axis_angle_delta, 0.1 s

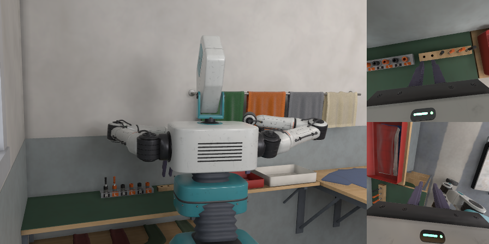R 327 -268 170, 14 -2 -99, -97 -22 -13, 34. L 542 85 103, 37 6 -93, 13 -99 -1, 25. Base. Camera -1199 391 609, 97 -22 -13, -22 -98 2

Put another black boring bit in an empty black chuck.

right position: 0.0 0.0 0.0; rotation: 0.94 0.32 0.11 0.1
left position: 0.4 -2.4 -0.1; rotation: -0.53 -0.72 -0.45 0.3
base: 0.0 0.0 0.0
